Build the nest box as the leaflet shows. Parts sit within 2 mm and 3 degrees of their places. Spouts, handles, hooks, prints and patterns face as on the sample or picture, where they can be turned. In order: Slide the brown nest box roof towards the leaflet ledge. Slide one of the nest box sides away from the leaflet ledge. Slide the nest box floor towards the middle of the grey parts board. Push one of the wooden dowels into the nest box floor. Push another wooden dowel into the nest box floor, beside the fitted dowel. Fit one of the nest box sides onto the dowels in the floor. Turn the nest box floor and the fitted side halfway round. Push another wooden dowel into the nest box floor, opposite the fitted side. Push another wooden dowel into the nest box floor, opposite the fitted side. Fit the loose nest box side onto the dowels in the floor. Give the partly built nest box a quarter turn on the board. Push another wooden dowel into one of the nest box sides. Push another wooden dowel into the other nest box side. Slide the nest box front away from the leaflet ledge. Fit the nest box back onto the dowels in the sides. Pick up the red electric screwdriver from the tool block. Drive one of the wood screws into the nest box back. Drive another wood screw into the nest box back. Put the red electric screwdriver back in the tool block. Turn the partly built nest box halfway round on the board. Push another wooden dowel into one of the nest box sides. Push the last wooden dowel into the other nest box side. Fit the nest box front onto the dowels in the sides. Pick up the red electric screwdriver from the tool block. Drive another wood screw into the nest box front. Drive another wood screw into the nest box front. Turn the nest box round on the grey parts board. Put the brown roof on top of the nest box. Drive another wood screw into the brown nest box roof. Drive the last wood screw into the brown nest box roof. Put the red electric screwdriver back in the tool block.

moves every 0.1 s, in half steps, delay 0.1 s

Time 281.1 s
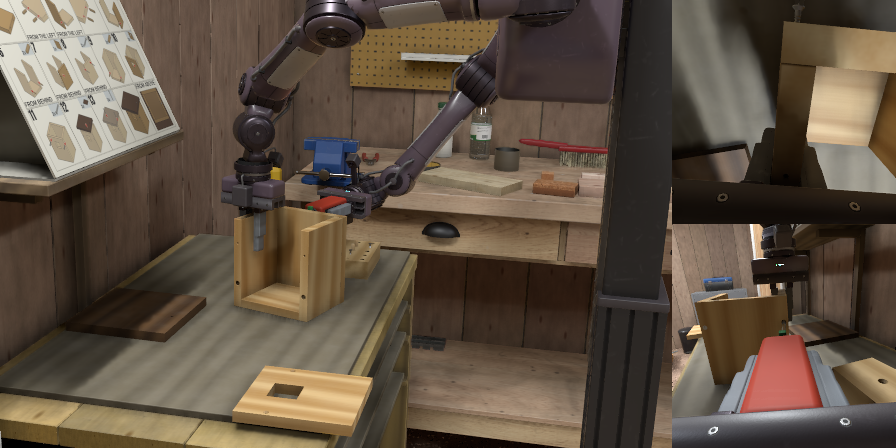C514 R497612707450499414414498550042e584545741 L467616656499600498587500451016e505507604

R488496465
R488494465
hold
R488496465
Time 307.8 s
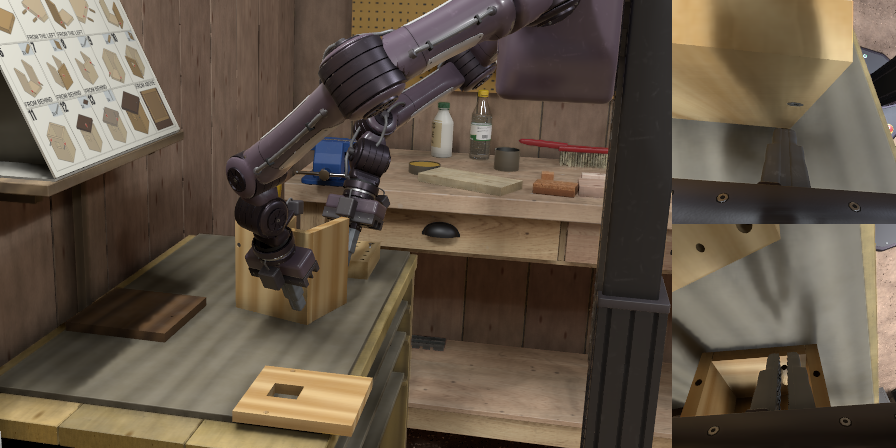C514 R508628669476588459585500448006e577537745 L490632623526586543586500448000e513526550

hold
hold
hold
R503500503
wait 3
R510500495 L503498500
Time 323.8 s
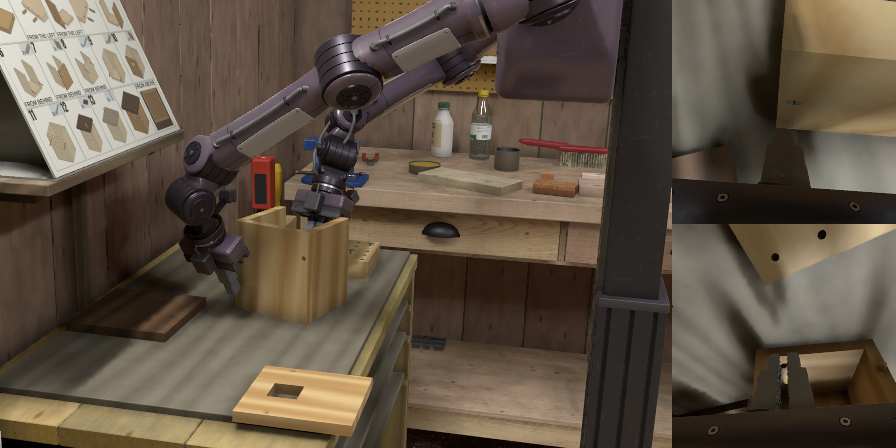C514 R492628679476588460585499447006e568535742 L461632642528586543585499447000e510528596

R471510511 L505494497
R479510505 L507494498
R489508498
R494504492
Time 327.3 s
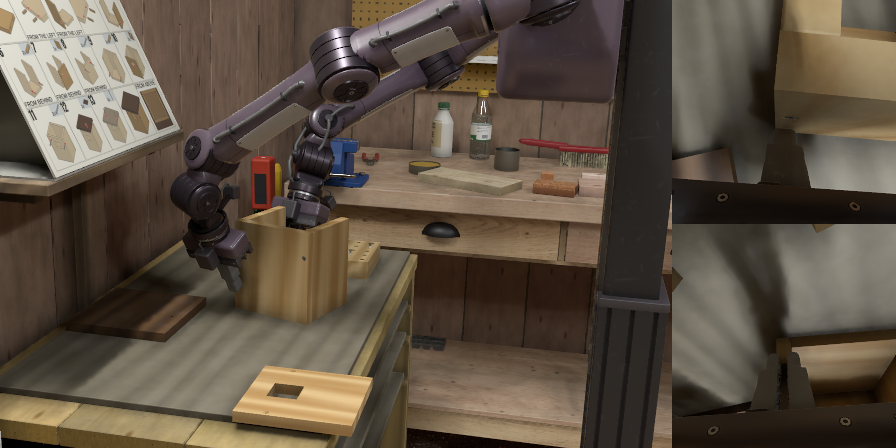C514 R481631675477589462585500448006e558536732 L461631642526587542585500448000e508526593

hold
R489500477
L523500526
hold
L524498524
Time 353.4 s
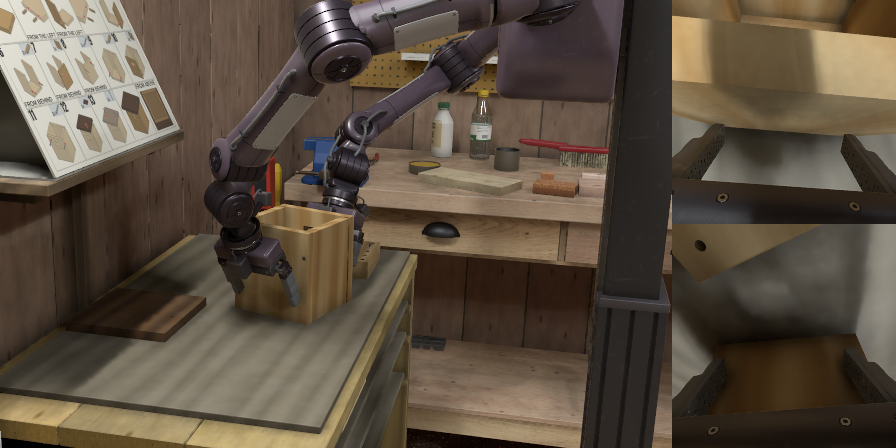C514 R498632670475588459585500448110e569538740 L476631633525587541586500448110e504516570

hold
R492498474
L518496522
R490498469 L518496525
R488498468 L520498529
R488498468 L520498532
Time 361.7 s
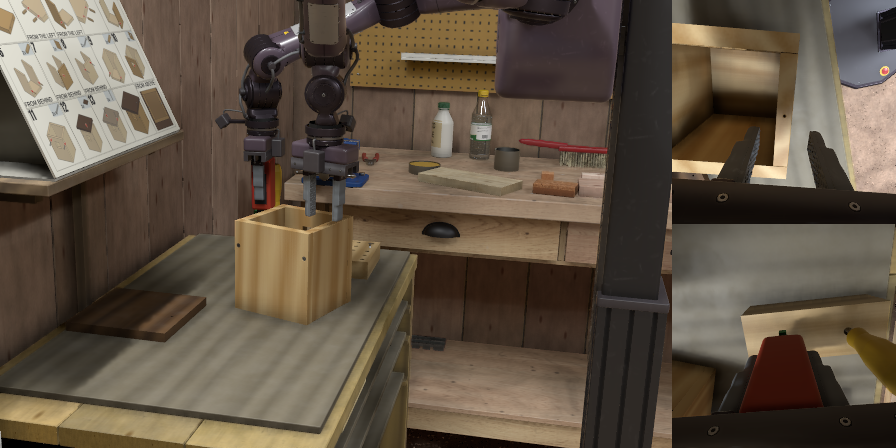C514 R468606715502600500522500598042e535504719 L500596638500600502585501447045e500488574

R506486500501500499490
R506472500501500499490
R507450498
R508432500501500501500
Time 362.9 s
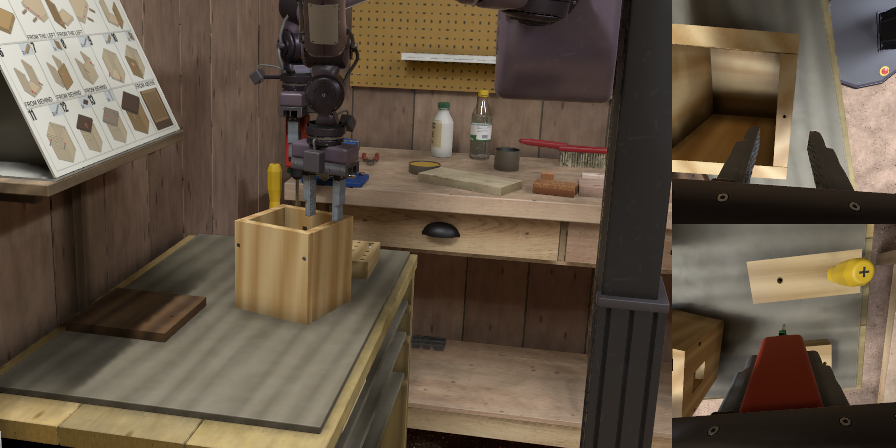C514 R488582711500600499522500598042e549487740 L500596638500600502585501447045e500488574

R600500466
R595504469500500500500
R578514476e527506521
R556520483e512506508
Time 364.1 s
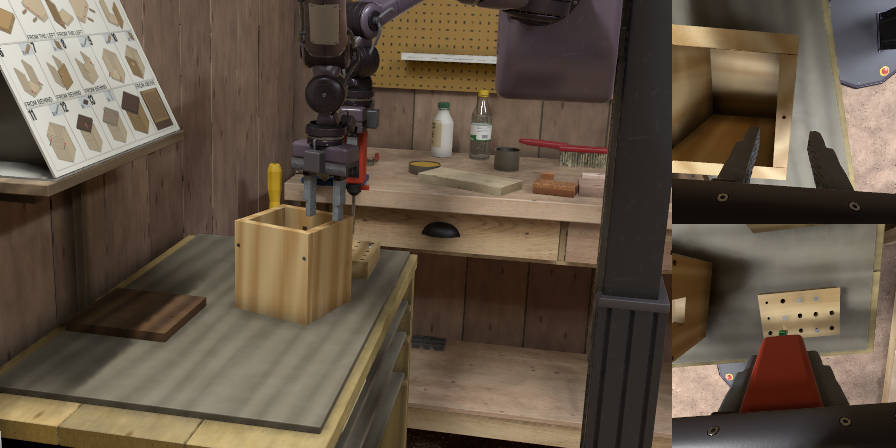C514 R515588703500600499522501598042e562490752 L500596639500600502585501447045e500488574

R499512499
R497514500
R499512499
R500508497
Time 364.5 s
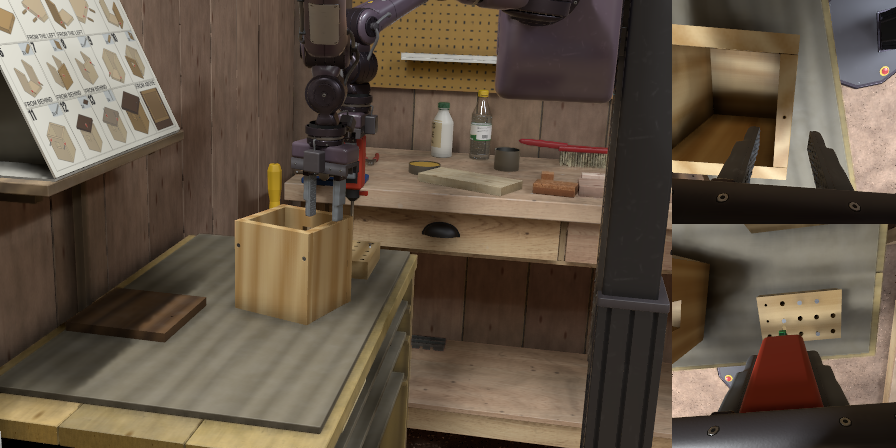C514 R514592703500600499522501598042e561491751 L500596639500600502585501447045e500488574

R501502499
hold
hold
R503500497 L503506497499500501500
R503506497 L500514497497500500500
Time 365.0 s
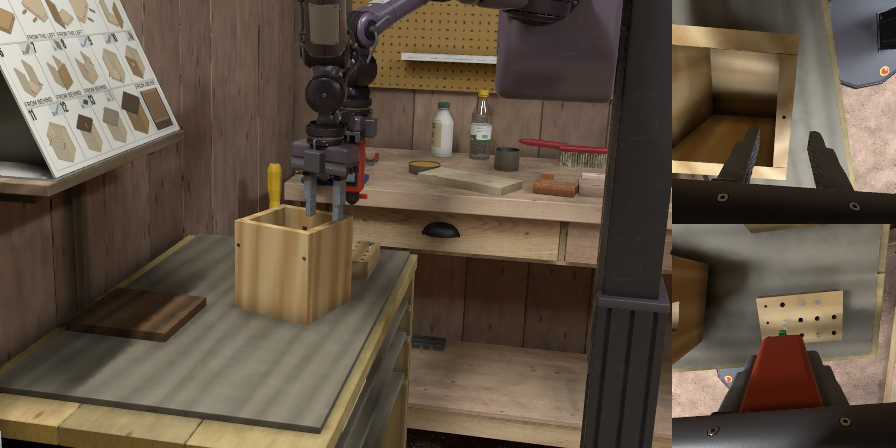C514 R514593703500600499522501598042e561492751 L500596639500600502585501447045e500488574

R501512499 L500528497497498500500
R501514499 L501538499497498500500
R503514497 L501546499
R503512497 L501550499
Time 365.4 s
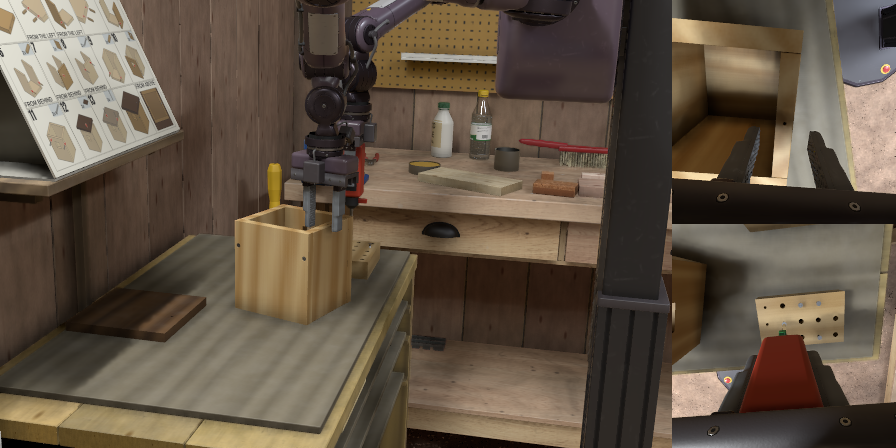C514 R514596703500600499522501598042e561493751 L500602638500600499585500448045e500492577

R504510498 L503550497
R503512500 L501546499
L500534500
R503508500 L500522500500500500460
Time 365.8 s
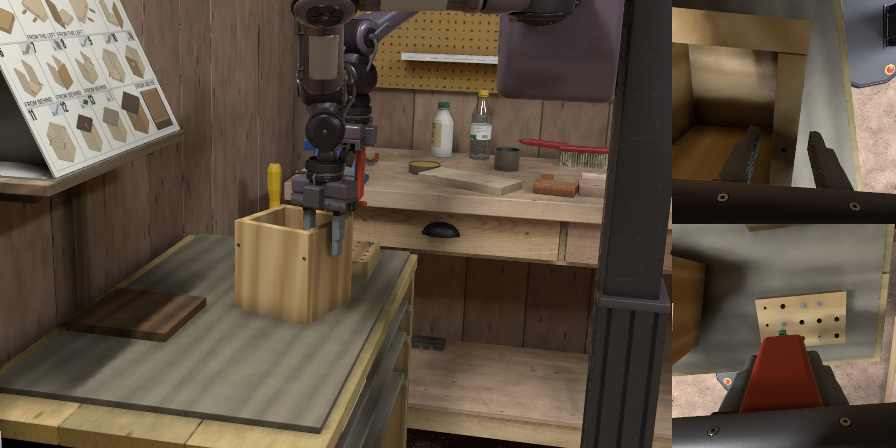C514 R514596703499600500522501598042e560494750 L500613638500600499585499448045e500499580

R503506500 L500510500500500500460
R504502498 L501502499500500500460
R504492498
R503480500 L503498500500500500464
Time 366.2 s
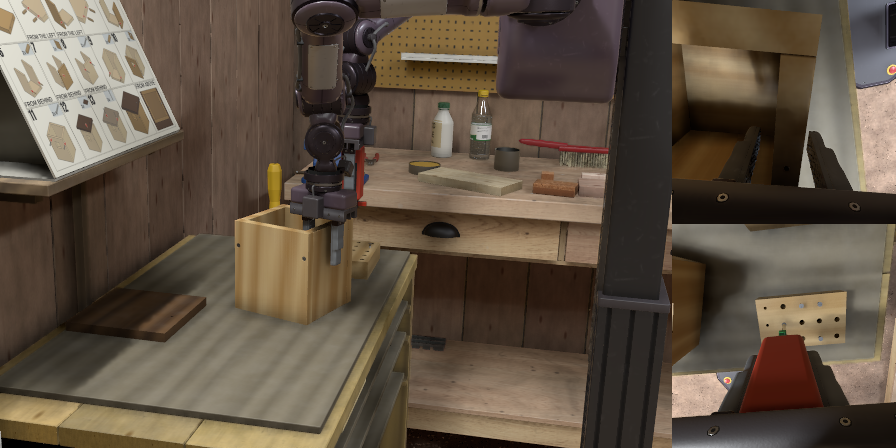C514 R514596703500600499522501598042e560494751 L500616638500600499585499448029e500501581

R501464499
R504454498 L504498498500500500500
R504448498
R503446500499498501500
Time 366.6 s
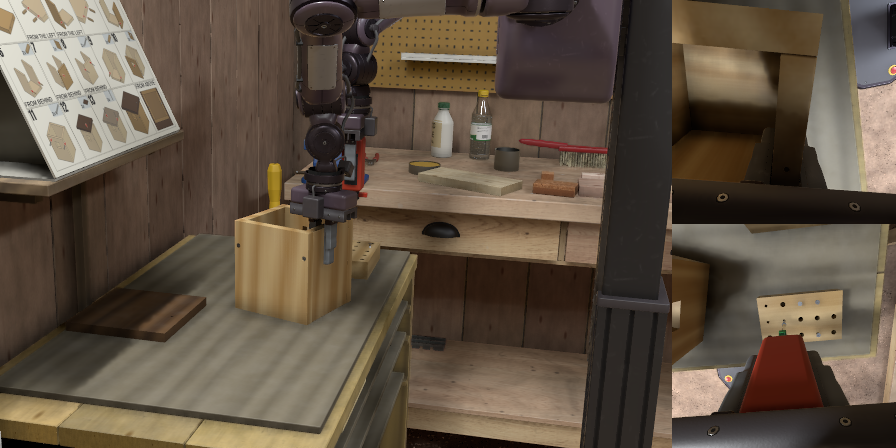C514 R514591703500600499522501598042e562491751 L500617638500600499585500448016e500501580

R503452503493496507500e526478513
R502462507486492512500
R505472512480486517500
R505482515474482523500
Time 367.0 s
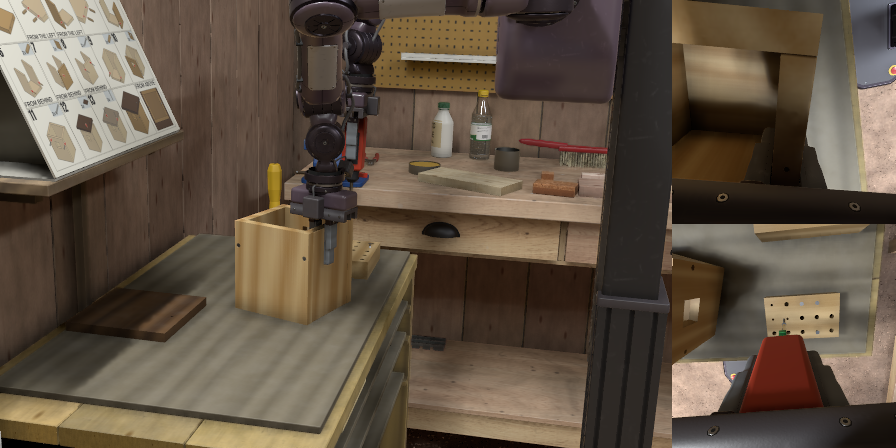C514 R514581704495600494518507598042e569487755 L500617638499600499586500448016e500501580

R507490517475482528500
R509496516475482531500
R511504515476480532500
R512512514478480531500
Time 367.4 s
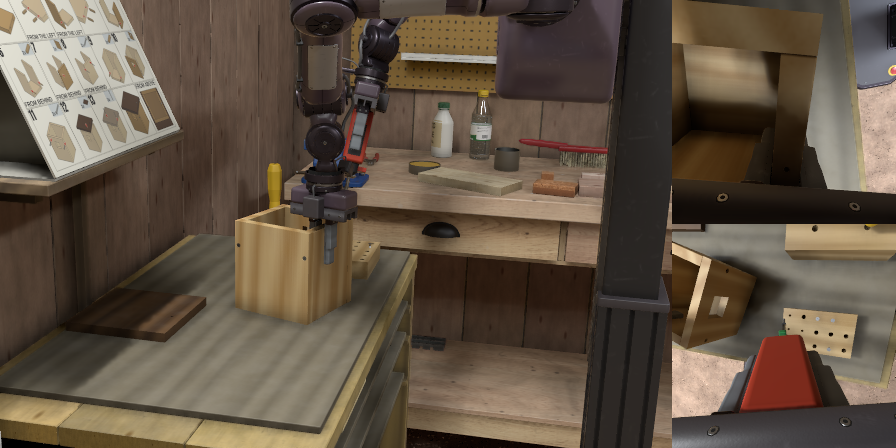C514 R515579708478594473501528596042e592492763 L500616639500600499586500448016e500501580

R515518511479482532500
R516520509481482534500
R519522509481482536500
R522524509482482538500
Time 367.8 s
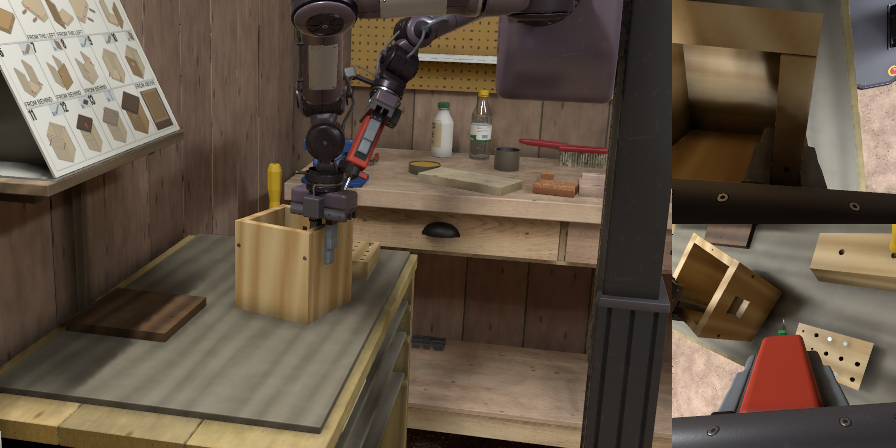C514 R518584711459578452476541588042e614497763 L500616639500600499586500449016e500501580

R526524507484482536500
R527522503484484536500
R527520500485484538500
R530518497486484539500
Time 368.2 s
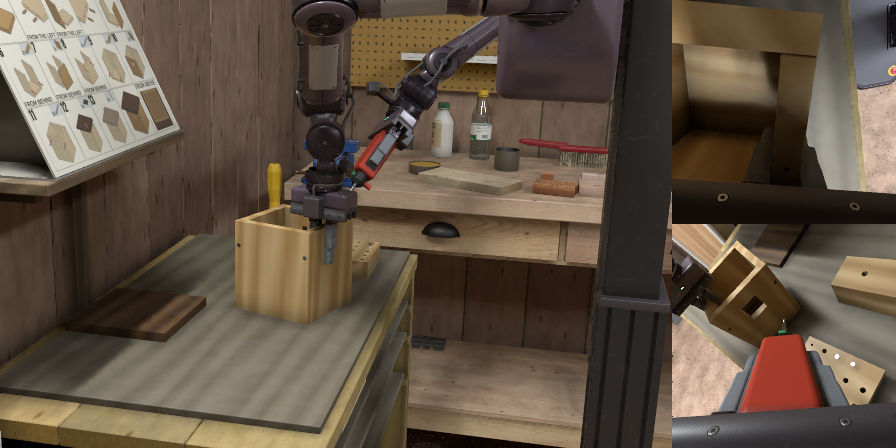C514 R523589713447557437454542578042e618498762 L500616639500600499586500448016e500501580

R531516493486484539500
R532516491488484537500
R533516487489484539500e462534501
R532518483488486540500e456552498
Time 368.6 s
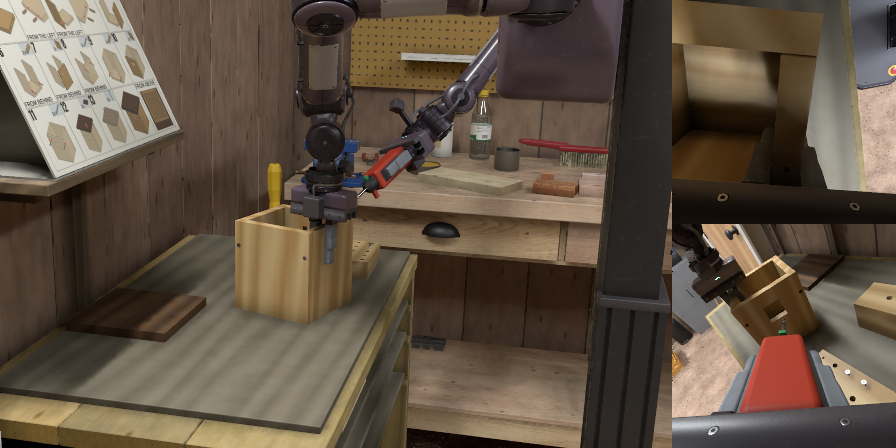C514 R529593713443537427435534568042e614501763 L500616639500600499586500448016e500501580

R533526476489486542500
R530534473492486541500
R527544467494488540500
R523552462493488537500
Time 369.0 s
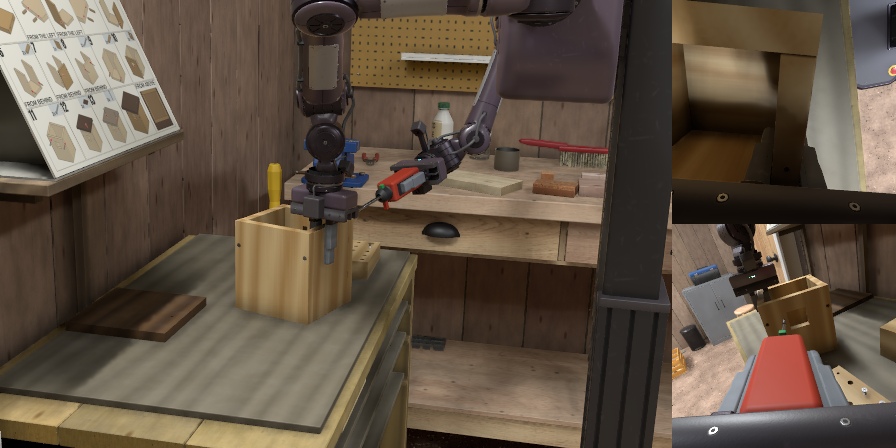C514 R535600709444514419420517558042e604515761 L500616639500600499586500448016e500501580

R512548460496492529500
R502536462498496517500
R494520471
R490508481500500503500
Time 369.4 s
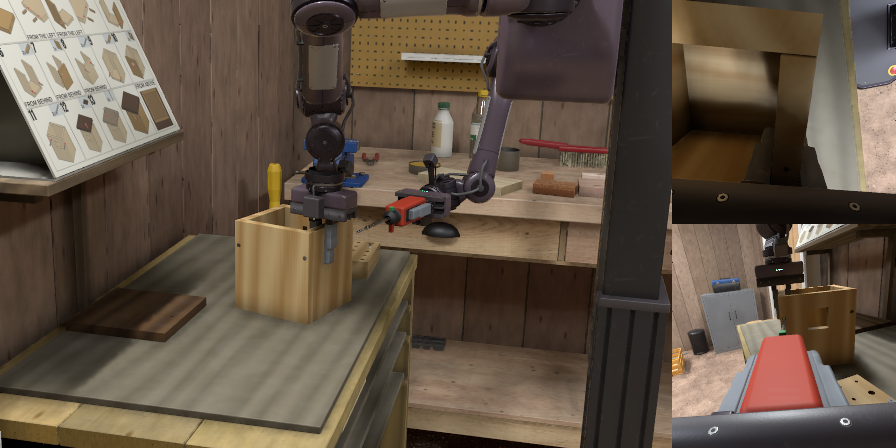C514 R538611700448499414414501552042e599537751 L500616639500600499586500448016e500501580

hold
R498498496
hold
hold
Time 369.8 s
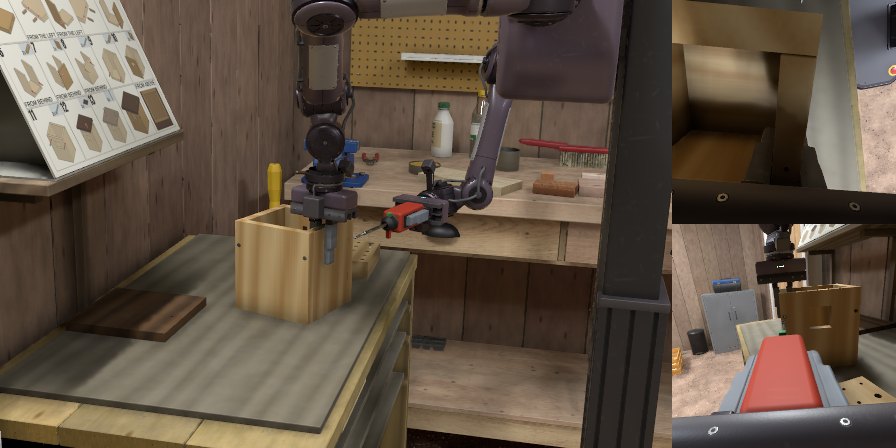C514 R537612698448499415415500552042e599538750 L500616639500600499586500448016e500501580

hold
hold
hold
R500496497
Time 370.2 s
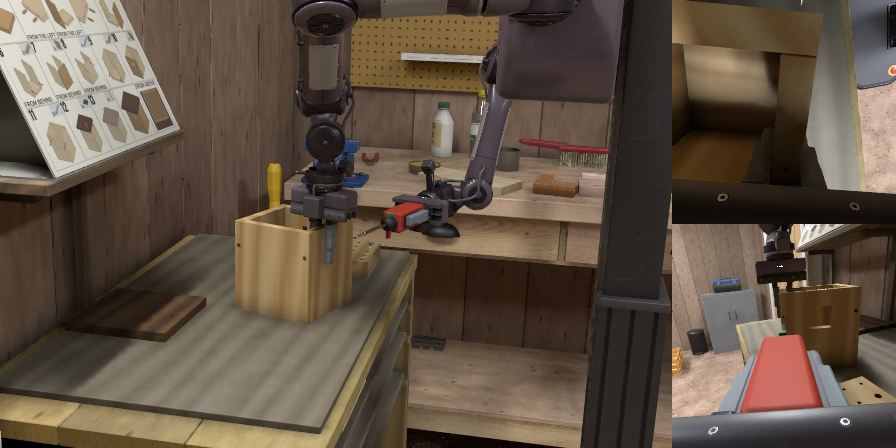C514 R537612698448499415415500552042e599538750 L500616639500600499586500448016e500501580

hold
hold
hold
R501496496
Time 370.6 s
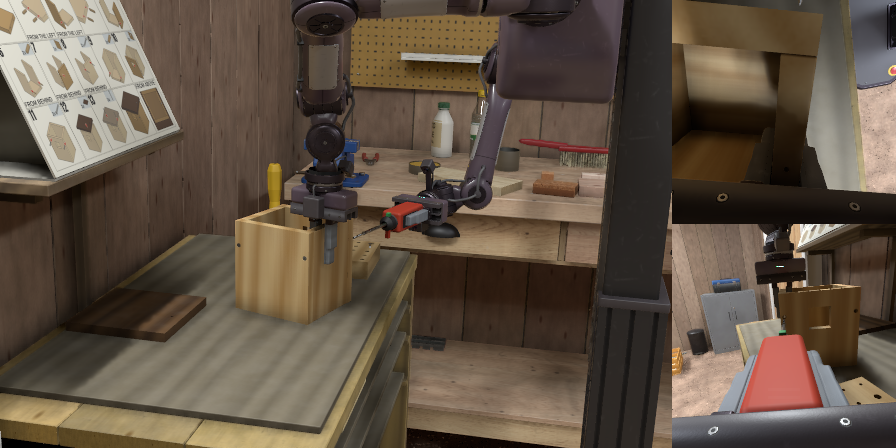C514 R536612698448499415415500552042e598538750 L500616639500600499586500448016e500501580

R500496494
R497496492
R497494489
R497494489
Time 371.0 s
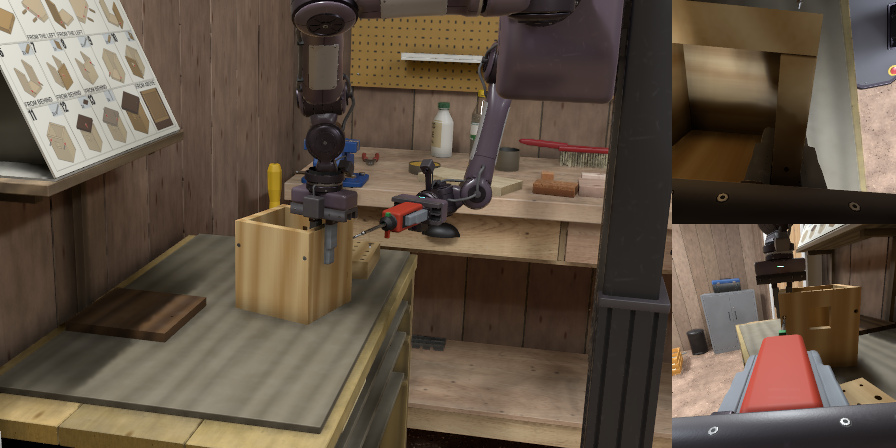C514 R536612698448499415415500552042e598538750 L500616639500600499586500448016e500501580

R495496490
R495496490
R497496489
R498498490
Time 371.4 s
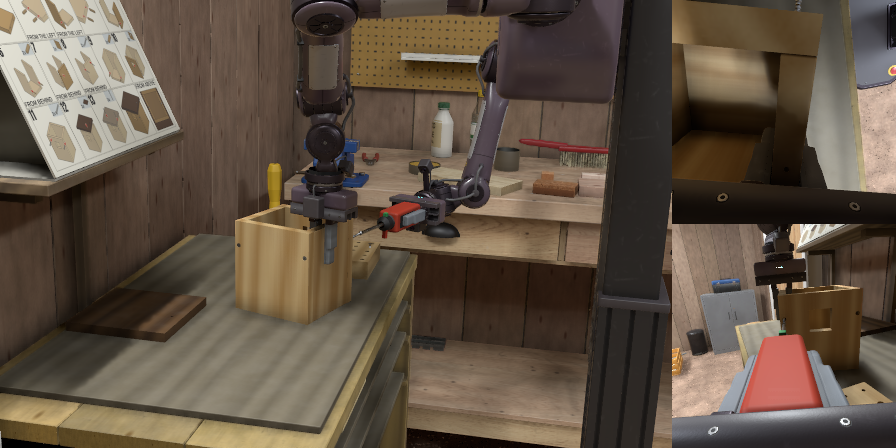C514 R535611696448499415415500552042e597537751 L500616639500600499586500448016e500501580

R498498490
R497498489
R497498489
R497498492
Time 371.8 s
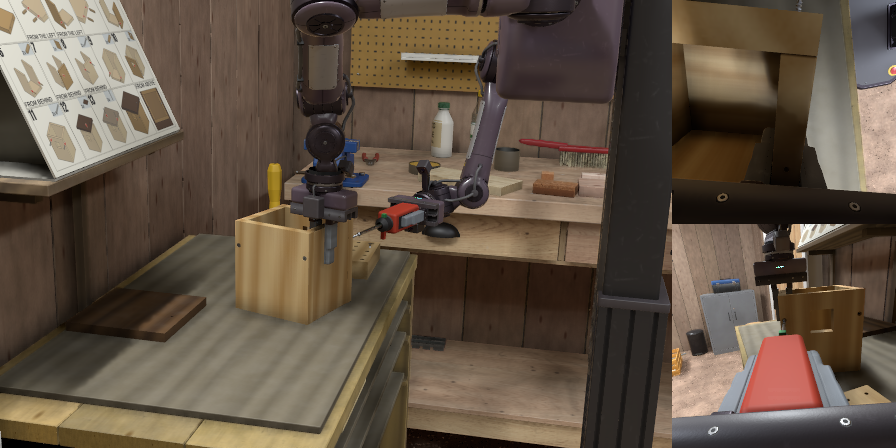C514 R534611694448499415415500552042e596537750 L500616639500600499586500448016e500501580

hold
R501496496
hold
hold
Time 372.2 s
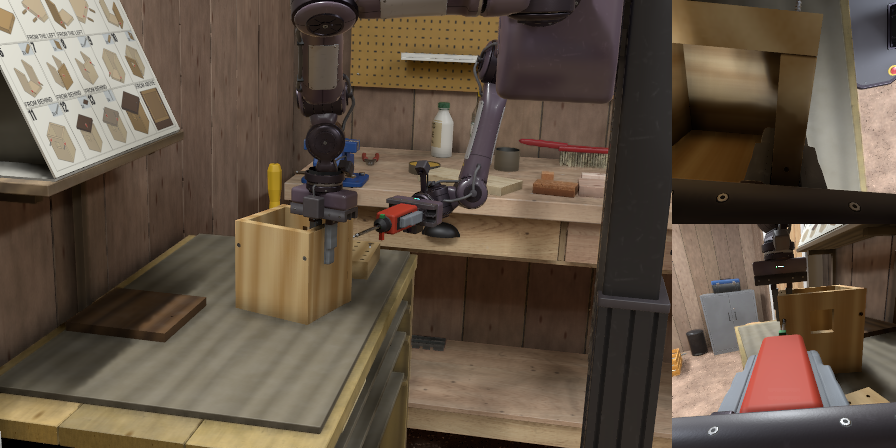C514 R533611693448499415415500552042e596537750 L500616639500600499586500448016e500501580

R501498496
R498498493
R497498489
R495498488 L503498500
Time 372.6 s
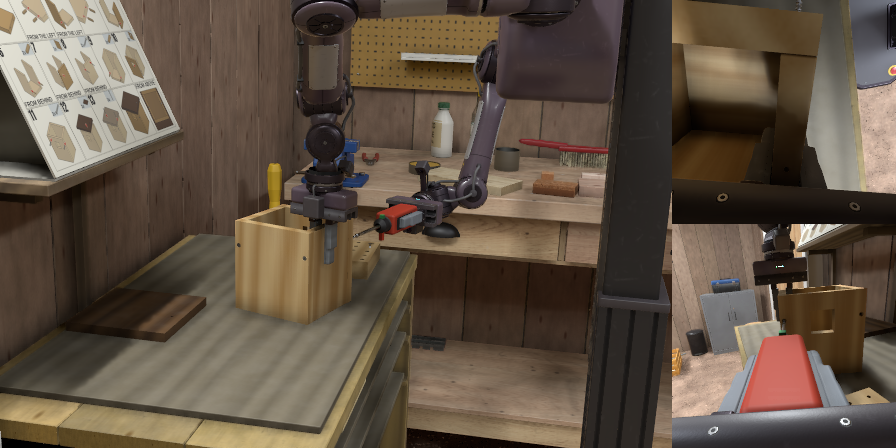C514 R533611693448499415415500552042e595537750 L500616639500600499586500448016e500501580

R495496488 L506498503
R494496486 L507496507e501498514
R492496482 L510496509e500496521
R490496478 L512496514
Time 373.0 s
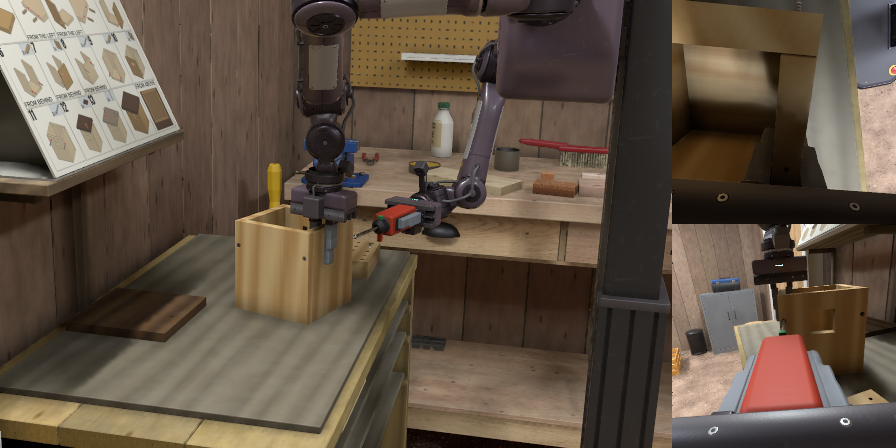C514 R532612692448499415415500552042e595537750 L500616638500600499585500448016e500501581

R490494475 L514496515
R487492475 L514496518
R487494472
R486494471 L515498519
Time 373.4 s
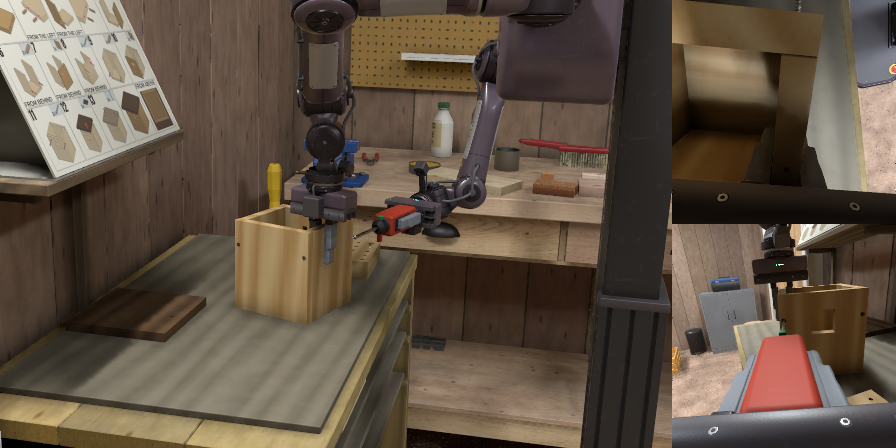C514 R532612691448499415415500552042e594537750 L500616638499600499585500448016e500500581

hold
hold
R486496474
R486496474
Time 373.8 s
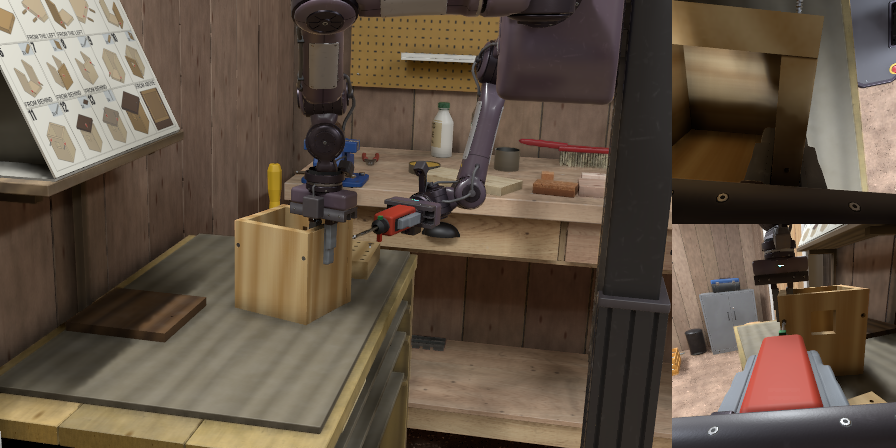C514 R532612691448499415415499552042e594538750 L500616638499600499585500448016e500500581

hold
hold
R487496475499500499500
R487496475
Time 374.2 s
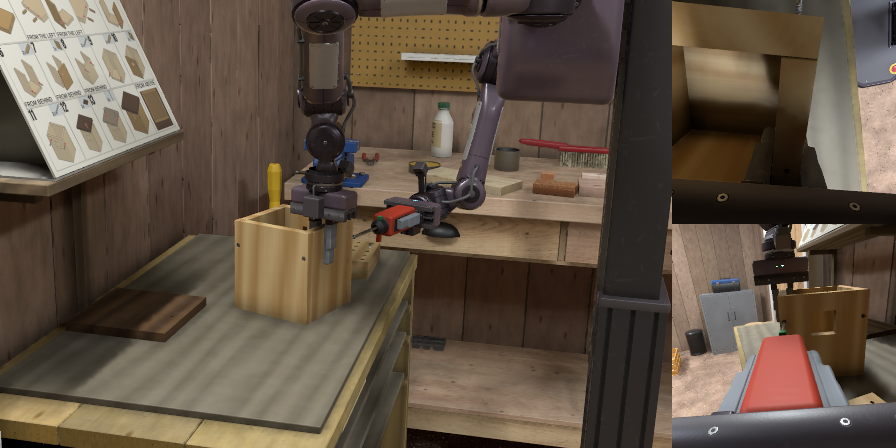C514 R532612691448499415415499552042e594538750 L500617638499600499585500448016e500500581

hold
L515496519
hold
hold
